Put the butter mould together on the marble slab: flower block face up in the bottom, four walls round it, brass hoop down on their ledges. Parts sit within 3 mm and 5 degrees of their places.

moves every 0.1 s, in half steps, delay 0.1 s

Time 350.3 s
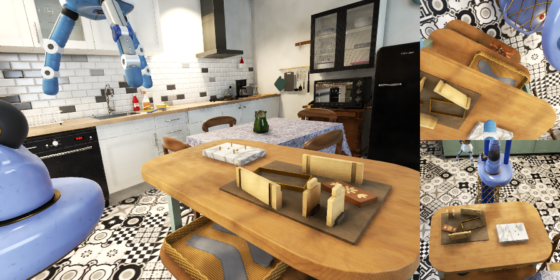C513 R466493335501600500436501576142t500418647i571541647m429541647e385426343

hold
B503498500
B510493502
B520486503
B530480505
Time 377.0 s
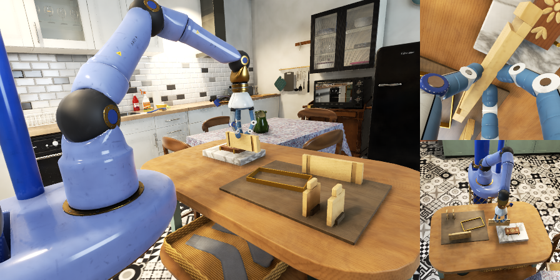C513 R526542459499600498578502562016t500483649i513508646m486508647e461450420

R500488610500492502500e527564542
R502494604500492502500e535572539
R502502594500494502500
R503518566502496502500
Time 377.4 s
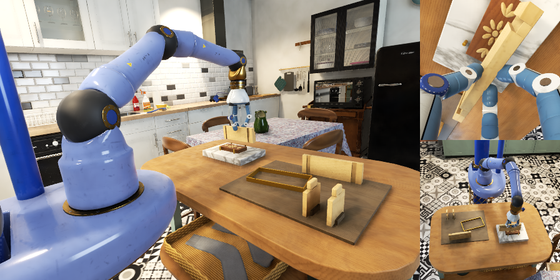C513 R526540481497600495574505567016t500483649i513508646m486508647e466465430

R501530536
R502522514
hold
hold
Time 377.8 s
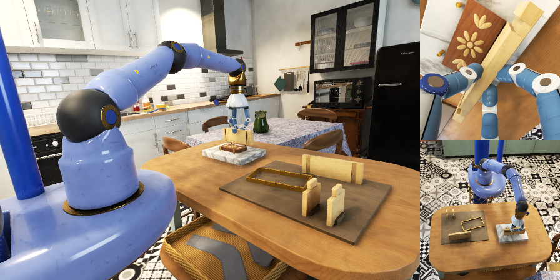C513 R526545489496600496574506568016t500483649i513508646m486508647e472475433

hold
hold
hold
R502500500498500502500
R504502502496498504500
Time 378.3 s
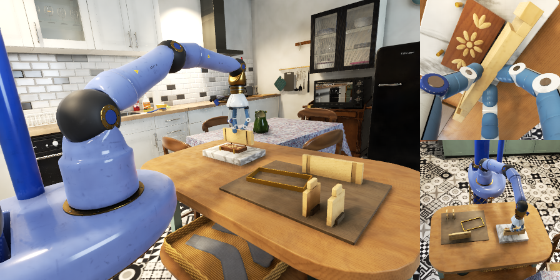C513 R526545489496600496574505568016t500483649i513508646m486508647e471474433

R506506504496498506500
R502510502
R502510498
R500510498
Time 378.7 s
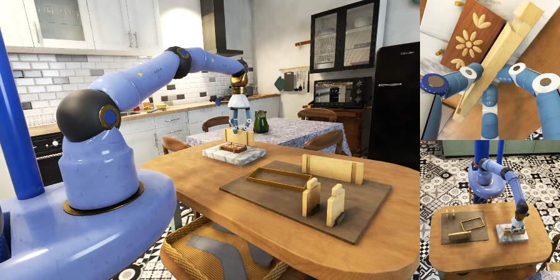C513 R527546489493600493573509568016t500483649i513508646m486508647e475479434

R500510500
R500510500
R500510500
R500510500
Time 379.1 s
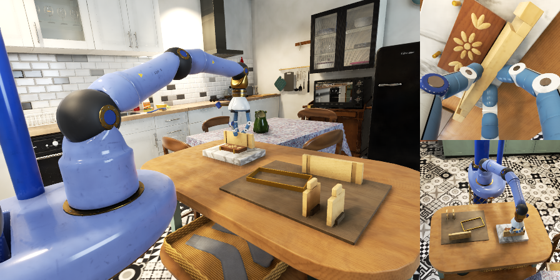C513 R527548489493600494573509568016t500483649i513508646m486508647e475480434

R500510500
R500510500
R498508500
hold
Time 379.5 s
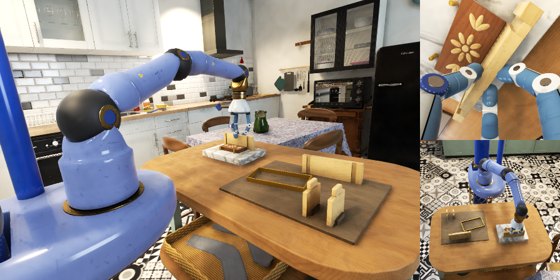C513 R527551489493600494573509568016t500483649i513508646m486508646e475481434

hold
R500504500t500500498i504502499m496502499
Rt500495499
hold
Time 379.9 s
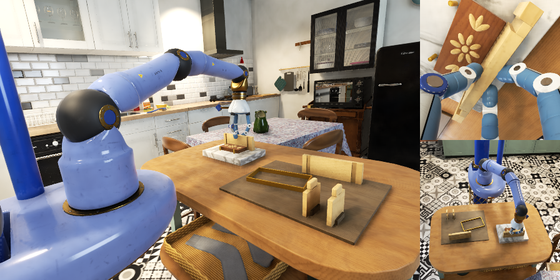C513 R527551489493600494573509568018t500482649i514509645m486509646e475481434

Rt500495498i504502499m496502499
Rt500494499i505503500m495503500
Rt500491500i506504501m494504501
Rt500494501i505503502m495503502
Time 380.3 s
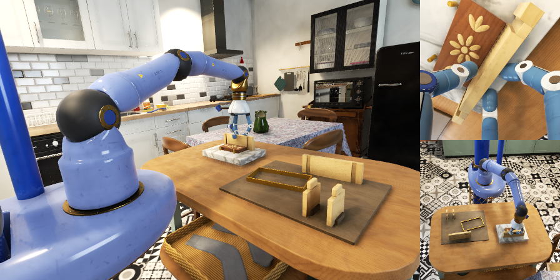C513 R527552489493600494573509568030t500475647i519511645m480511645e475481434

Rt500498500
Ri502500501
Rt500502499i502500501
Ri501500500
hold
R500498498t500501500
R500486498
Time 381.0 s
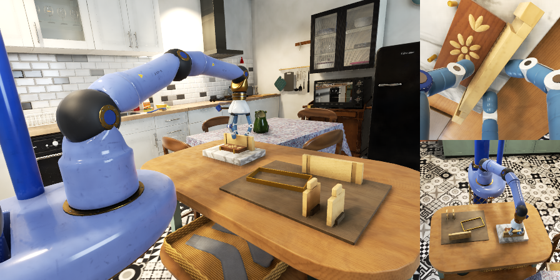C513 R527552489493600494573509568038t500472647i523513647m477514647e475481434

R502472498
R510462486
R523462468
R541472443500498498500
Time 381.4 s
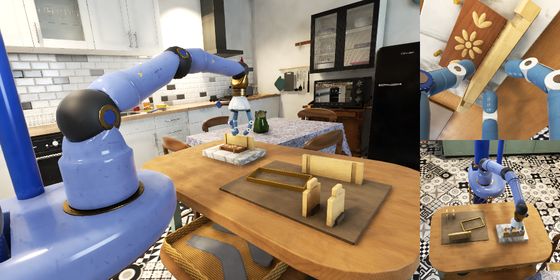C513 R527547488493600494573509568038t500473647i523514647m477514647e475478433

R555484423502498498500
R564492413502498498500
R566496411e516474472
R564496411500498498500e518478474
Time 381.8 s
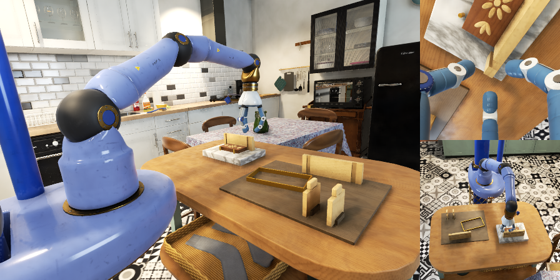C513 R538543473495600495572507569038t500473647i523514647m477514647e478470428

R564498413502498498500e522482472
R566496413502498496500
R564498413502498496500
R564496413
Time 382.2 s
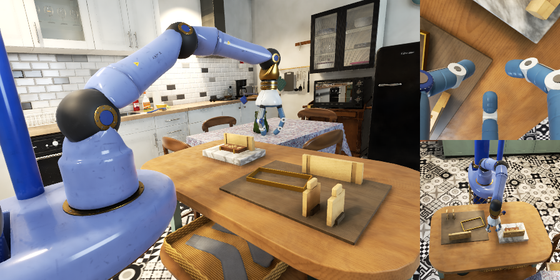C513 R552542454496600497571505570038t500473647i523514647m477514647e483466421

R564496411502498498500
R566498411
R564498413502498496500
R564498413
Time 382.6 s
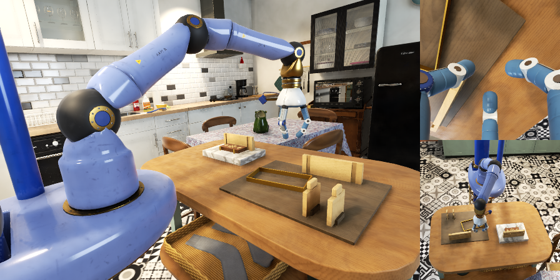C513 R566541435497600498570503571038t500473647i523514647m477514647e491464413

R564496413502498496500
R559504417e543520463
R553512427502498498500e541526469
R537526451
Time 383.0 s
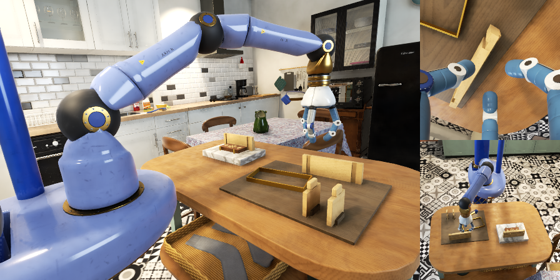C513 R580541417499600500569501572038t500473647i523514647m477514647e501467404

R520532472
R508522488
hold
hold
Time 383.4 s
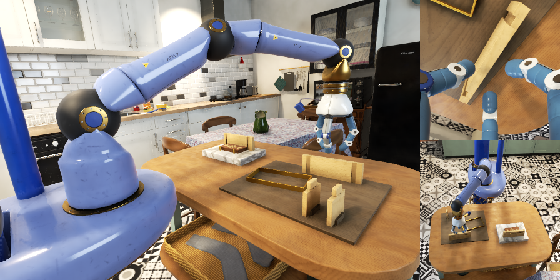C513 R585547410500600500569500573038t500473647i523514646m477514647e506471401

hold
R498522500500500498500
R498542500
R500542500
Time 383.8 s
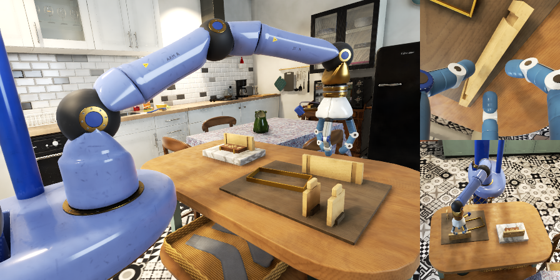C513 R585550409501600500569500573038t500473647i523514647m477514647e505471401

R500530500
R498516500
hold
R500500500
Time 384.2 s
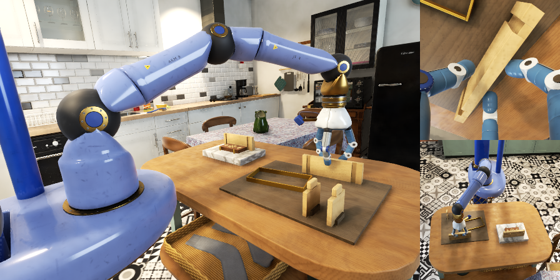C513 R585556410501600500569499573038t500473647i523514647m477514647e506473402

hold
Rt500507501i496498501m504497501
hold
Rt500508500i496498501
Rt500510498i495497500m506497500
Rt500511497i494497499m506497499
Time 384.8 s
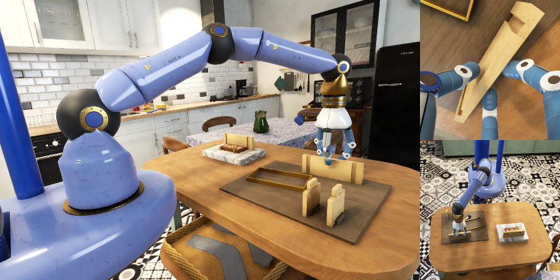C513 R585556410501600500569499573028t500480648i520512648m480511648e506473402

Rt500510497i494496499m506496499
Rt500510498i494495499m507495498
Ri495493499m506493497
Rt500510497i495491497m507490496
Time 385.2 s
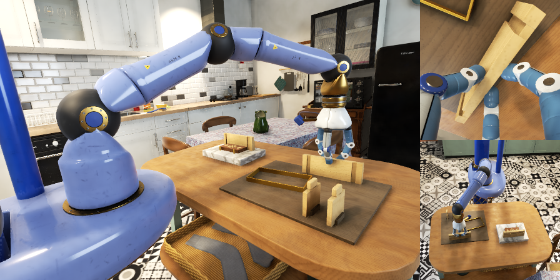C513 R585556409501600500569499573020t500486647i516512648m484512648e506473402

Rt500512496i494488496m505488496
Rt500512495m505488495
Ri495488496
hold
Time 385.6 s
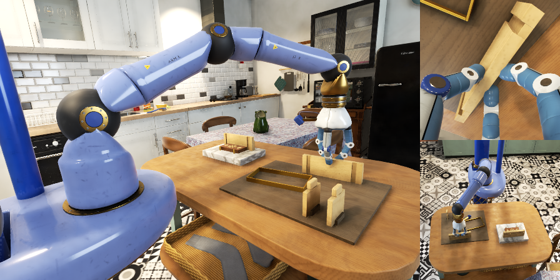C513 R585555409501600500569499573018t500485649i515510648m486510648e506473402

R498498502
R488480512500496500500
R476462522500492500500
R465460531500480500500
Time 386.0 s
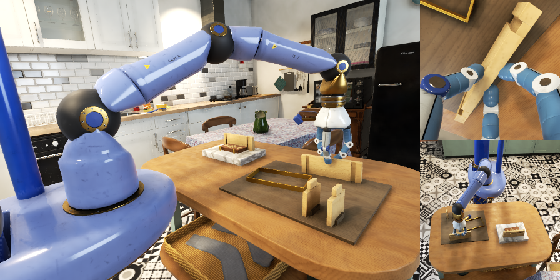C513 R584554410500600500568500573017t500485649i515509648m487509647e505472403

R459470535498468500500
R461478535498462502500
R463484531498460502500
R465488529500462502500
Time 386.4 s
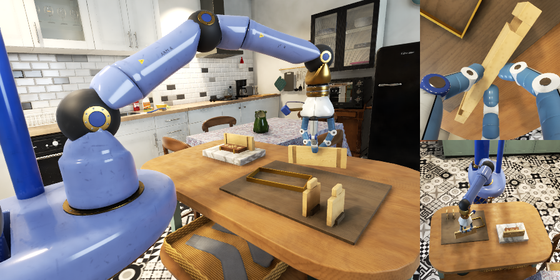C513 R576547417501600499551500586017t500484649i515509648m487509647e498464406

R467488529500462502500
R467486529498462502500e474484512
R467486529498462500500
R465488529498462500500
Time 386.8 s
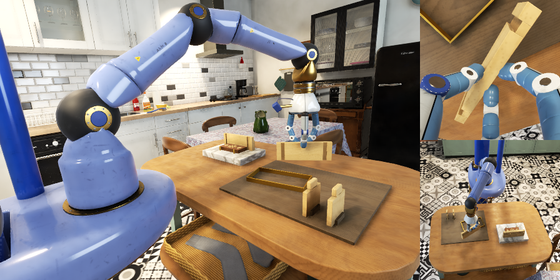C513 R569545424500600499525501597017t500484649i515509648m487509647e493460407

R465486529498460502500
R467488529498462502500
R467488529500462500500
R467488529500462500500
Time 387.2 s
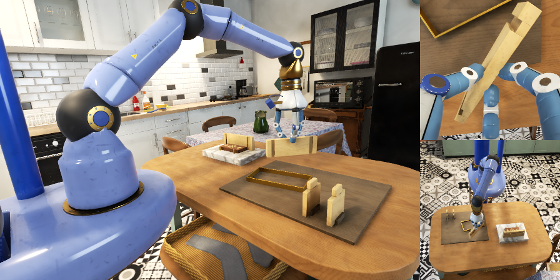C513 R562542430501600497496503600017t500484649i515509648m487509647e487456408

R465486529498462500500
R467488529498462500500
R467486529498462500500
R468488527498462502500
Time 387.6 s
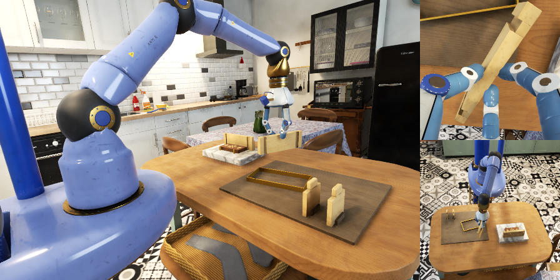C513 R555540437502600497468503595017t500484649i515509648m487509647e482452408

R465486529500460502500
R467488529500460500500e476488504
R465488529500462498500
R465488529498462500500
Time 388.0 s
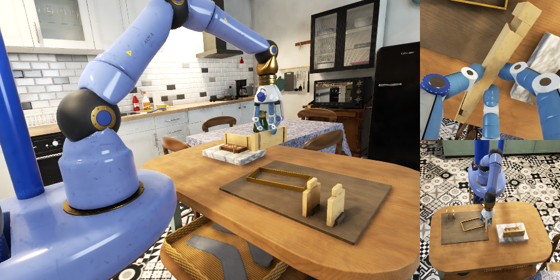C513 R548537443503600497442504581017t500484649i515509648m487509647e478449409

R468486527498462500500
R470486527500462500500
R465488529500462500500
R467488529500462498500
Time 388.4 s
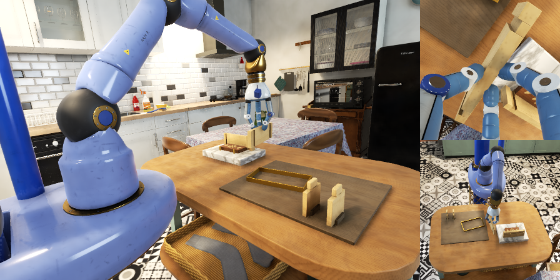C513 R541535449504600497421505562017t500484649i515509648m487509647e474446408

R467488529500462498500
R466488527500462500500
R468486527500462500500
R468486527500462500500
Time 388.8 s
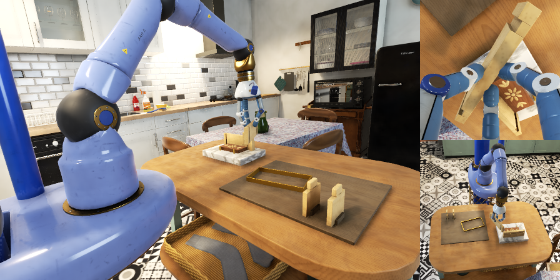C513 R534533456506600498407506537017t500484649i515509648m487509647e470444407

R467488529500462498500
R467488529500462498500
R466486527500460500500
R466488527500462500500
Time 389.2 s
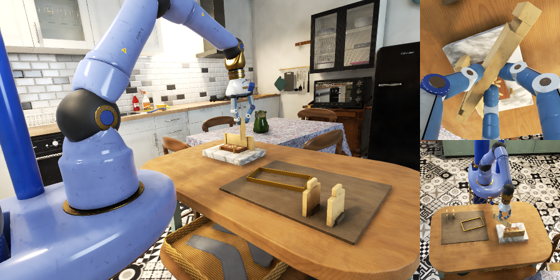C513 R527530462508600500401508509017t500484649i515509648m487509647e468442407

R467488529500462498500
R467488529500462498500
R467490529500462500500e486498504
R468500527502462500500
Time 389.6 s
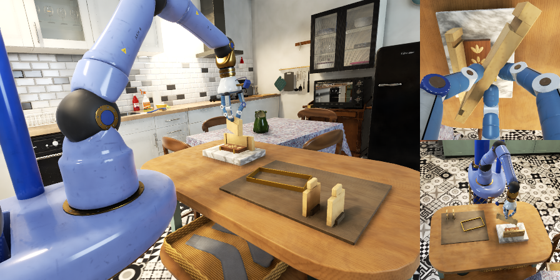C513 R519528468508600502402509480017t500484649i515509648m487509647e465441406

R468510527502460500500
R476522522502460498500
R484534514500462498500
R490546508500464500500
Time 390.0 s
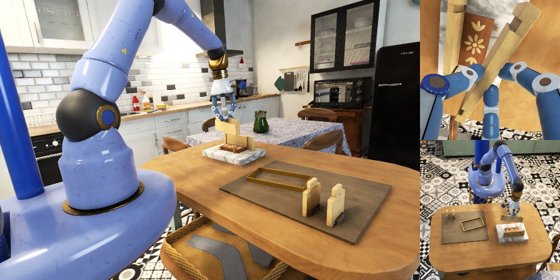C513 R513530474508600505412510453017t500484649i515509648m487509647e464441407

R494554504502468500500
R498556500502478500500
R500548498502488500500
R500528498
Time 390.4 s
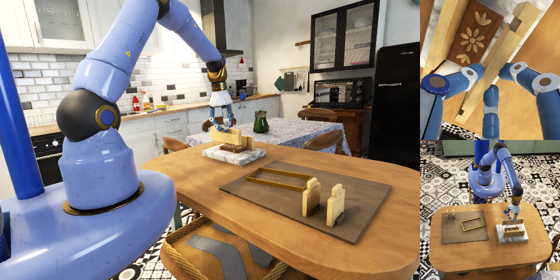C513 R511541475507600507425510434017t500484649i515509648m487509647e467444409

hold
R498500500
hold
hold
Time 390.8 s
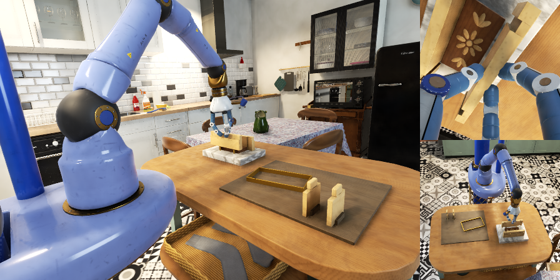C513 R511545475507599507427510433017t500484649i515509648m487509647e468444410

R500498500498504498500
R500502502498506496500
R500506502
R502508500
